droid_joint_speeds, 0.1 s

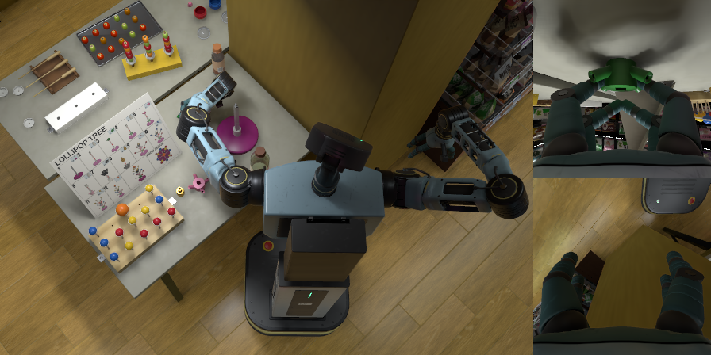R joints 34 131 -38 139 115 -67 -71, 276 -386 242, 0 0 -100, 0 100 0, 112, tips 19 -66 131, 19 66 131, -19 66 131, -19 -66 131. L joints 76 36 -112 59 -114 95 -125, 482 444 38, -29 67 -68, -92 -39 0, 34, tips 18 24 130, 19 -27 131, -19 -5 124, -19 5 124. Torso joints 637. Base. Camera -493 187 1897, 37 -2 -93, 1 -100 3

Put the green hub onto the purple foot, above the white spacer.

[0.01, 0.01, -0.01, 0.00, 0.00, 0.00, -0.01, 0.00, 0.000, 0.000, 0.000, 0.000, 0.000, 0.000, 0.000, 0.000, 0.000, 0.000, 0.000, 0.000, 0.19, 0.18, 0.05, 0.32, 0.01, 0.15, 0.15, 0.83, 0.000, 0.000, 0.000, 0.000, 0.000, 0.000, 0.000, 0.000, 0.000, 0.000, 0.000, 0.000, 0.000, 0.000, 0.000, 0.00]
